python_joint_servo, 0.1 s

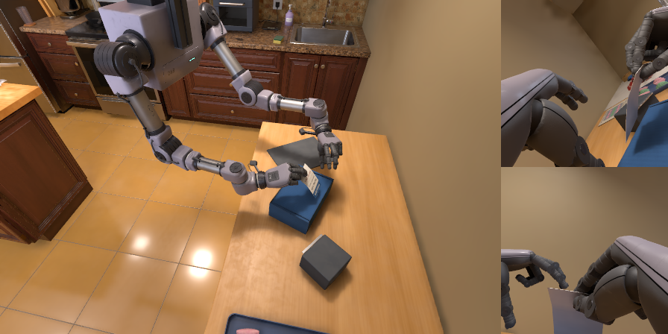R joints 7 -4 91 98 -28 -75, 613 -61 183, 69 62 -37, 51 -7 86, 0, tips 15 41 124, 21 51 125, 5 51 124, -12 43 56, -28 40 51. L joints 35 -2 63 74 -59 -76, 681 35 165, 38 -60 -71, -37 60 -71, 91, tips 15 7 125, 25 -100 125, 5 -100 125, -11 -40 66, -27 -38 59. Torso joints 620. Base. Camera 739 -720 858, -32 63 -71, 89 46 0
right.servo_j([0.125, -0.064, 1.591, 1.715, -0.484, -1.301])
right.gripper.move(0.000)
right.move_thumb(0.015, 0.041, 0.124)
right.move_index(0.021, 0.051, 0.125)
right.move_middle(0.005, 0.051, 0.124)
right.move_ring(-0.012, 0.043, 0.056)
right.move_little(-0.028, 0.040, 0.051)
left.servo_j([0.613, -0.030, 1.092, 1.298, -1.032, -1.327])
left.gripper.move(0.091)
left.move_thumb(0.015, 0.007, 0.125)
left.move_index(0.025, -0.100, 0.125)
left.move_middle(0.005, -0.100, 0.125)
left.move_ring(-0.011, -0.040, 0.066)
left.move_little(-0.027, -0.038, 0.059)
torso.move(0.620)
base.move(0.000, 0.000, 0.000)

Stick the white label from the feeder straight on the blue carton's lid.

right.servo_j([0.107, -0.122, 1.616, 1.563, -0.402, -1.211])
right.move_thumb(0.017, 0.054, 0.119)
right.move_index(0.020, 0.042, 0.121)
right.move_middle(0.005, 0.045, 0.121)
right.move_ring(-0.012, 0.042, 0.056)
right.move_little(-0.028, 0.041, 0.051)
left.servo_j([0.614, -0.030, 1.091, 1.299, -1.032, -1.327])
left.move_ring(-0.011, -0.040, 0.065)
